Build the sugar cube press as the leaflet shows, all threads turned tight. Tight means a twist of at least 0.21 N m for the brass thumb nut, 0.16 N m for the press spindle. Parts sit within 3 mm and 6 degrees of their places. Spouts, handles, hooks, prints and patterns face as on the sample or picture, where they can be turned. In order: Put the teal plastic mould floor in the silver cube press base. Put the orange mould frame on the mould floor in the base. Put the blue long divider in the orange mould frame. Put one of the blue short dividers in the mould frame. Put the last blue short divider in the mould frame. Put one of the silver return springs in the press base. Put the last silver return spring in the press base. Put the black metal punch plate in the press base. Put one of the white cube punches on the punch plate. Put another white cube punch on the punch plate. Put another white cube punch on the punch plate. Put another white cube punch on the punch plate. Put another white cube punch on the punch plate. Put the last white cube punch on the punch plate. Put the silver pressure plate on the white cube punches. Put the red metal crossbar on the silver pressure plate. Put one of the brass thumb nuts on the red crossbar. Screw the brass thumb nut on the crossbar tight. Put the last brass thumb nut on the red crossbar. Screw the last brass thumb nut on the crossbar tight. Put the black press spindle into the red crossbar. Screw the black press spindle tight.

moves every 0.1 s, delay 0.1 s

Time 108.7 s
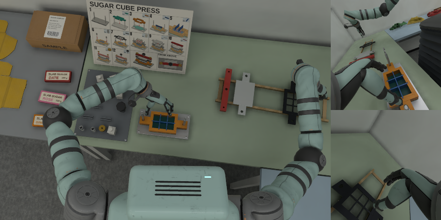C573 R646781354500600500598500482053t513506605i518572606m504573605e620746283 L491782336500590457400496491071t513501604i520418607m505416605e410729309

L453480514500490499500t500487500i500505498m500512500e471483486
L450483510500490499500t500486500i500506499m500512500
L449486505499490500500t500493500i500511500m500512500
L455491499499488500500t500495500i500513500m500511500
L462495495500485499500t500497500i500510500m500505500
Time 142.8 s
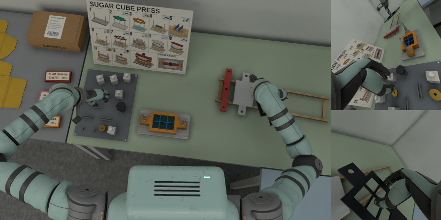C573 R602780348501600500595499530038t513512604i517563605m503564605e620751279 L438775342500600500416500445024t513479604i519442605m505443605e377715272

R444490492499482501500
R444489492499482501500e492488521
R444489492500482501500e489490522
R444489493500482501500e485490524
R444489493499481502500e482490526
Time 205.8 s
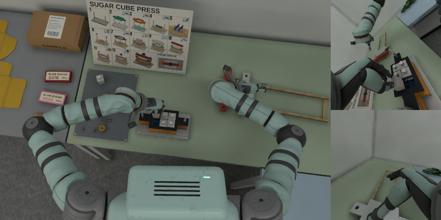C573 R588781366532577555594483469080t512483600i517593603m503596602e605741300 L493777334503600502404503473006t512472604i520452606m505454606e401731302

L501504499
L500502499
hold
hold
hold
L500503499
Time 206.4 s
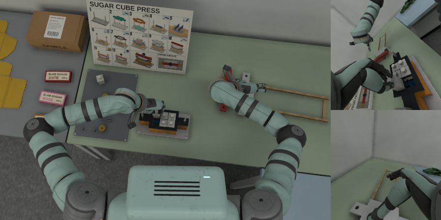C573 R588781366532577555594483469080t512483600i517593603m503596602e605741300 L493779334504600503404504474006t512472604i520452606m505454606e401732302

L500508499
L500512499
L500514499
L500512499
L500508498t500495499m500503499
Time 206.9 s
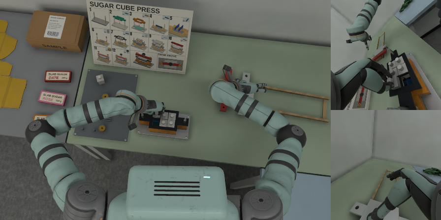C573 R588781366532577555594483469080t512483600i517593603m503596602e605741300 L493785335504600503404504474006t512472604i520452606m505454606e402736300

Lt500498500i500501500m500501500
Lt500501500i500499500m500499500
Li500498500m500498500
Lt500502500i500498500m500498500
Lt500502500i500497500m500497500
Lt500505500i500493500m500493500
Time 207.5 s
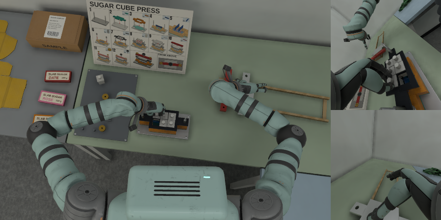C573 R588781366532577555594483469080t512483600i517593603m503596602e605741300 L493787334504600503404504474011t512475605i520450606m505452606e402737300

Lt500506500i500493500m500490500
Lt500503500m500492499
Li500496500m500496499
Li500496500
Li500495500
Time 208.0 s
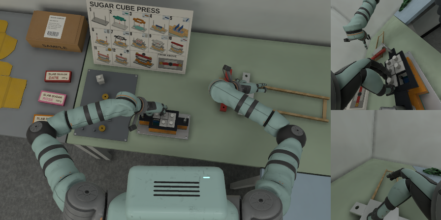C573 R588781366532577555594483469080t512483600i517593603m503596602e605741300 L493787334504600503404504474023t512479605i520445605m505442605e402737300

hold
Li500495501
Li500495501
Li500495501
Li500494501
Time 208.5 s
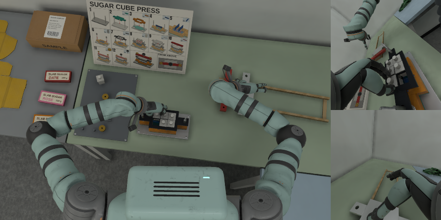C573 R588781366532577555594483469080t512483600i517593603m503596602e605741300 L493787334504600503404504474023t512479605i520444605m505442605e401737300

L501498500
L500491500i501494501
L496484503
L482488512500496501500i501498500
L467497522499493501500i500503500
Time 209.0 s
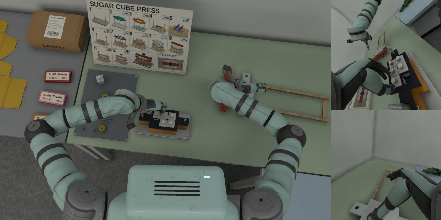C573 R588781366532577555594484469080t512483600i517593603m503596602e605741300 L489783337503600503404504471026t512479605i520438606m505442605e399733300

L458503528499491500500i500504500
L454506531500490500500
L454506531500490501500
L455506530499490501500
L456506531500490501500
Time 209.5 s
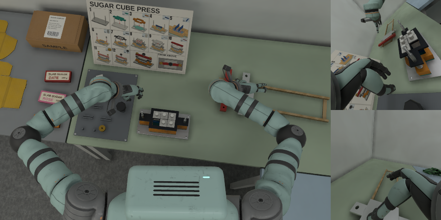C573 R588781366532577555594483469080t512483600i517593603m503596602e605741300 L464786354502600501411503455024t512479605i520442606m505442605e392730293

L455506531500490501500
L455506531500490501500
L456506530500490501500
L458505529500491501500
L461505527500492502500
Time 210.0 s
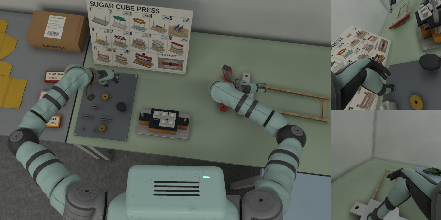C573 R588781366532577555594483469080t512483600i517593603m503596602e605741300 L439790371502600500421501439024t512479605i520442606m505442605e392731293

L472503520500493502500
L483502512500496501500
L491500506500498501500
L497499502
L500498500501499500500
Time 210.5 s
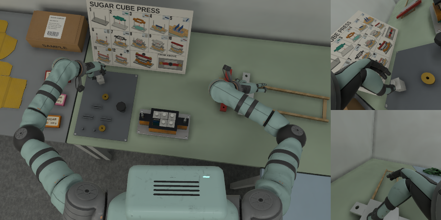C573 R588781366532577555594483469080t512483600i517593603m503596602e605741300 L430792378500600499425500434024t512479605i520442606m505442605e394732295

hold
hold
hold
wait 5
L501503499
L501509499
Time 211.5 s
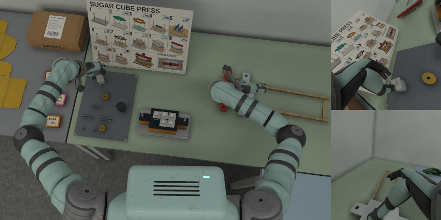C573 R588781366532577555594483469080t512483600i517593603m503596602e605741300 L430793378500600500426500433024t512479605i520442606m505442605e394733295

L500511499
L500509499
L501505499500499501500
hold
L501498499500500500500
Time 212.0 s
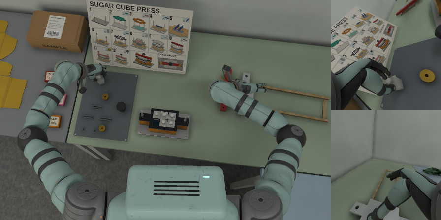C573 R588781366532577555594483469080t512483600i517593603m503596602e605741300 L430797378500600500426500432024t512479605i520442606m505442605e396735295

L500498499t500497500i500504500m500502500
Lt500495500i500507500m500505500
Lt500495500i500507499
Lt500495500i500507499m500505500
Lt500495500i500506500m500505500
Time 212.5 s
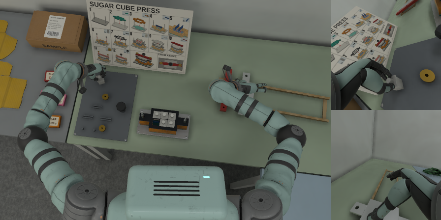C573 R588781366532577555594483469080t512483600i517593603m503596602e605741300 L430797378500600500426500433013t512474605i520450605m505447605e396735295

Lt500495500m500505500
Lt501500500i500502500m500505500
Lt501497499i499502499m500501499
Lt501492497i499504498m500502498
Lt501489496i499505498
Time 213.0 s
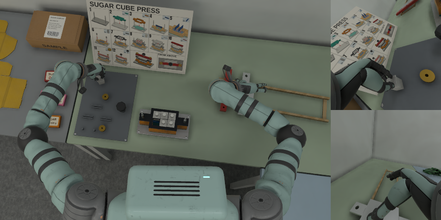C573 R588781366532577555594483469080t512483600i517593603m503596602e605741300 L430797378500600500426500433008t513472605i520453605m505451605e396735295

Lt500490497m500503499
Lt501492498
hold
Lm500504498
Lt501491497
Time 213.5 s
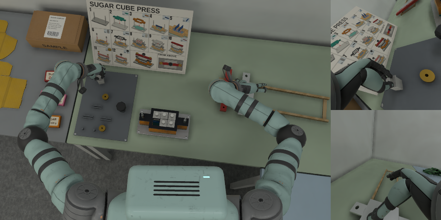C573 R588781366532577555594483469080t512483600i517593603m503596602e605741300 L430797378500600500426500433006t512471604i521453605m505450605e396735295

hold
Li498505498
L501497498i498506498m500504498
L501490499t502491497m500505498
L501481498t502490497
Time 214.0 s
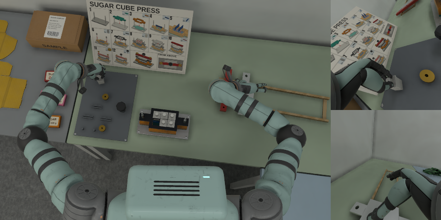C573 R588781366532577555594483469080t512483600i517593603m503596602e605741300 L430796378500600500426500433006t512471604i520453605m505451605e395734295

L506471495500501500500e493482500
L514464491500502500500
L526470482500504500500t502489497
L536478475500506500500
L541483472500508500500
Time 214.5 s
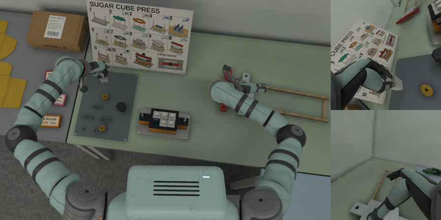C573 R588781366532577555594483469080t512483600i517593603m503596602e605741300 L440781371500600500422500437006t512470604i520453605m505451605e390725293

L542485471499508500500
L542486471499508499500
L543486471500508499500
L543485470500508500500
L542486469499508500500
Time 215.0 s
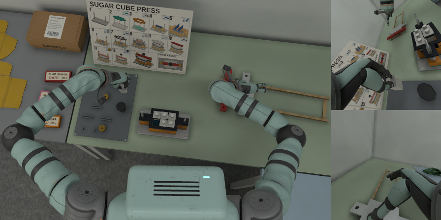C573 R588781366532577555594483469080t512483600i517593603m503596602e605741300 L463774356499600501414500449006t512470604i520453605m505450605e391722295

L540489468499507499500
L539492466500507499500
L536496463500508500500
L533500461499508500500
L530502461499507499500
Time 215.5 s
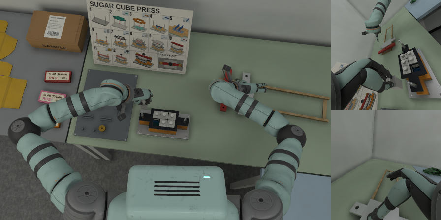C573 R588781366532577555594483469080t512483600i517593603m503596602e605741300 L484771337499600500408500462006t512470604i520453605m505450605e396723300

L525504464500507499500
L515508476
L507510488500502500500
L502507495
L500503498
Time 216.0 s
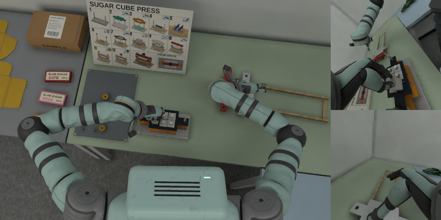C573 R588781366532577555594483469080t512483600i517593603m503596602e605741300 L492776326500600500405500468006t512470604i520453605m505450605e399728301

hold
hold
hold
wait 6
L499500499499498499500
L499501499499495498500
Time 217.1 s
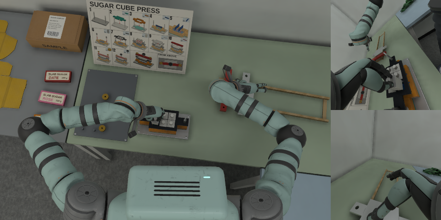C573 R588781366532577555594483469080t512483600i517593603m503596602e605741300 L492776326500600500405500468006t512470604i520453605m505450605e398728301

L500502499499495498500
L500502499499495499500
L500503499
L500504499
L500503499
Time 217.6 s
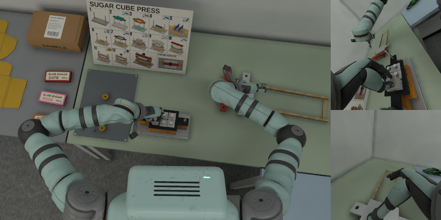C573 R588781366532577555594483469080t512483600i517593603m503596602e605741300 L492778326503600498408502461006t512470604i520453605m505450605e398730300

hold
hold
hold
L500503499
L500508499
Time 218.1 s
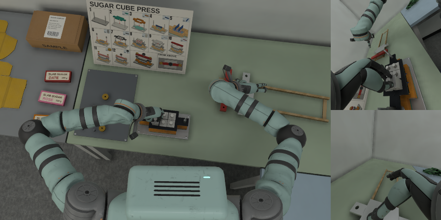C573 R588781366532577555594483469080t512483600i517593603m503596602e605741300 L492780326503600498408502461006t512470604i520453605m505450605e398731299

L500512499
L500514499
L500512499
L500507499t501492497i499504498m500504498
L500503499t500497499i500501499m500501499
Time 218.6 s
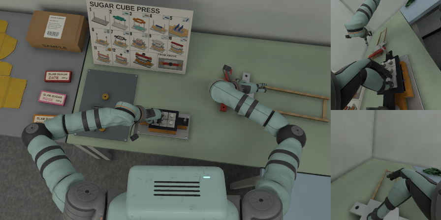C573 R588781366532577555594483469080t512483600i517593603m503596602e605741300 L491787326503600498408502461006t512470604i520453605m505450605e399736298

Lt500501500i500499500m500499500
Lt500501500i500499500m500499500
Lt500502500i500498500m500498500
Lt500502500i500498500m500497500
Lt500505500i500493500m500494500
Lt501506500i500492500m500494500
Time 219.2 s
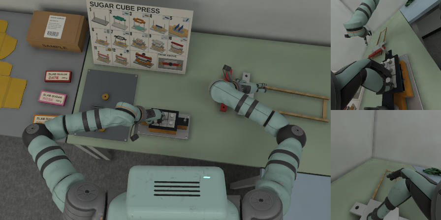C573 R588781366532577555594483469080t512483600i517593603m503596602e605741300 L491787326503600498408502461014t512474604i521449605m505446605e399736298

Lm500496500
Li499496500
hold
hold
Li500498500
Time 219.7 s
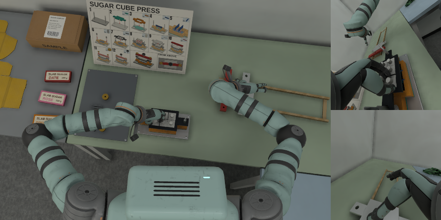C573 R588781366532577555594483469080t512483600i517593603m503596602e605741300 L491787326503600498408502461023t513479604i519443605m505442605e399736298

hold
Li501498501
R500497499 L500498498i501497501
R500491499 L500491499
R500488498e503488505 L501483499
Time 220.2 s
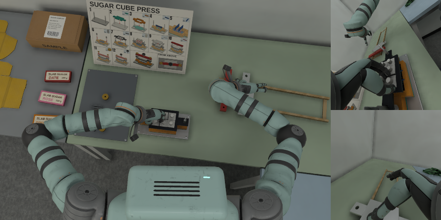C573 R588779366532577555594483469080t512483600i517593603m503596602e605740301 L491786326503600498408502461025t513479604i520441606m505442605e398735298

R501507498e498503500 L500471499i500501500
R501529498 L497463500t500503500i500499500m500497500
R500538498 L484466505500498500500t500507500i500495499m500494500
R500538498 L469476509500497500500t500506500
R500529498 L458489511500497500500
